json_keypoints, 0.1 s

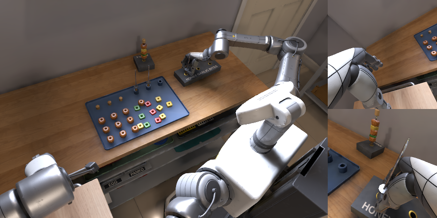R 581 -286 53, 3 33 -94, 100 -5 2, 0, tips 18 39 122, 19 62 124, 7 49 68, -11 46 60. L 359 504 324, 0 0 -100, -100 0 0, 104, tips 9 10 133, 25 -112 135, 6 -113 135, -11 -113 131. Camera 33 485 967, 39 -45 -80, -69 -72 6
{"right": {"points": [577.0, -324.9, 166.3, 571.0, -285.2, 52.8, 591.1, -286.2, 53.2], "thumb": [17.8, 39.0, 122.0], "index": [18.9, 61.7, 123.5], "middle": [6.8, 48.8, 67.9], "ring": [-10.8, 46.5, 59.9]}, "left": {"points": [359.5, 504.3, 444.0, 297.4, 504.2, 324.1, 421.1, 504.2, 323.9], "thumb": [8.8, 10.0, 133.1], "index": [24.9, -112.5, 134.8], "middle": [6.5, -112.6, 135.3], "ring": [-11.3, -113.3, 131.3]}}

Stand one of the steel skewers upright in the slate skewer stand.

{"right": {"points": [576.9, -324.6, 160.6, 571.0, -284.9, 47.0, 591.0, -286.0, 47.4], "thumb": [17.8, 47.9, 118.9], "index": [21.0, 53.1, 119.6], "middle": [6.9, 48.0, 68.7], "ring": [-10.8, 46.5, 59.8]}, "left": {"points": [359.5, 504.3, 443.9, 297.6, 504.3, 324.0, 421.3, 504.3, 323.9]}}
